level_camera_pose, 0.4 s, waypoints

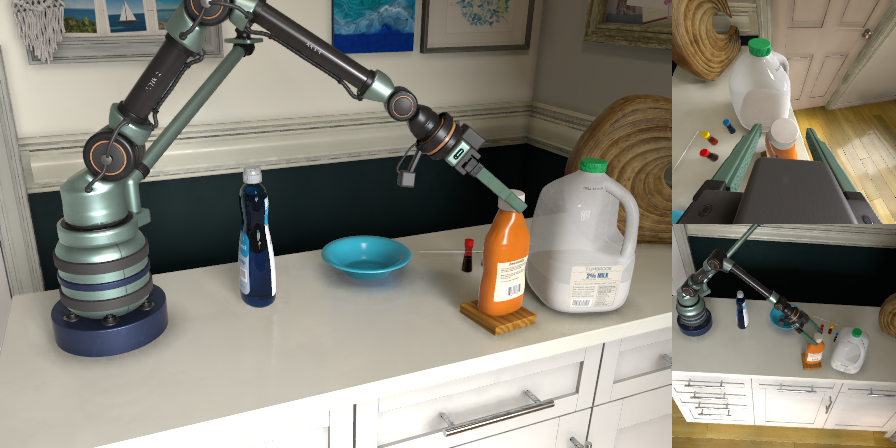R 274 309 925, 77 64 5, 8 -2 -100, 64. Camera 522, 0 36 93, 100 0 0
R569577481577564505508498400064

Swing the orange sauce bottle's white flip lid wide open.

R568575482582557506507500400061
